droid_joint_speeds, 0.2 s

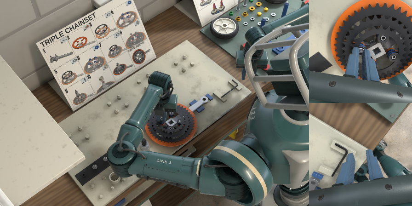R joints 107 67 -117 132 -93 77 -66, 331 -253 77, 0 -1 -100, -76 -65 0, 23. L joints 81 32 -88 101 -98 89 -163, 445 104 63, 0 0 -100, -79 -61 0, 9. Torso joints 367. Base. Camera -178 693 1347, 43 -39 -81, -71 -70 -4

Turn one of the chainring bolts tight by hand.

[0.00, 0.00, 0.00, 0.00, 0.00, 0.00, 0.00, 0.79, -0.05, -0.01, 0.06, -0.03, 0.00, 0.04, 1.00, 0.82, 0.000, 0.000, 0.000, 0.00]
